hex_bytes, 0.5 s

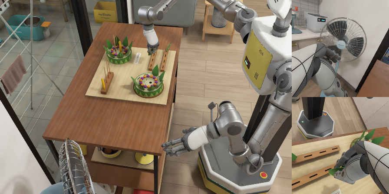R 4 1027 1374, -18 92 34, 43 38 -82, 3, tips 17 41 135, 26 60 136, 7 61 135, -10 43 70. L 91 926 643, -58 68 45, 67 9 73, 104, tips 9 10 133, 25 -112 135, 6 -113 135, -11 -113 131. Camera 1155, -2 73 69, 100 3 0

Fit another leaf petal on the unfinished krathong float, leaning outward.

6F38A678F8009BDC3AFF9800800800800800800800800800800800800800800800800800800000800800800800800800800800800800800800
